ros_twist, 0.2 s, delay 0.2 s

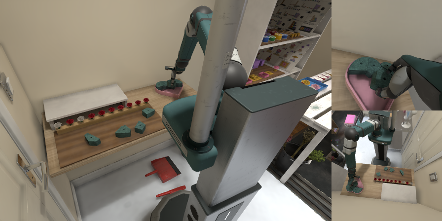R 701 -140 90, 7 14 -99, 90 -44 0, 30, tips 15 14 124, 15 75 125, 6 43 71. Base. Camera -331 417 734, 70 -36 -61, -41 -91 6

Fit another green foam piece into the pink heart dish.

twist: {linear: {x: 0.003, y: -0.003, z: -0.013}, angular: {x: -0.11, y: 0.08, z: 0.17}}
gripper: {position: 0.027}
thumb: {thumb_x: 0.000, thumb_y: 0.000, thumb_z: 0.000}
index: {index_x: 0.000, index_y: 0.000, index_z: 0.000}
middle: {middle_x: 0.000, middle_y: 0.000, middle_z: 0.000}
cmd_vel: {linear: {x: 0.000, y: 0.000}, angular: {z: 0.00}}
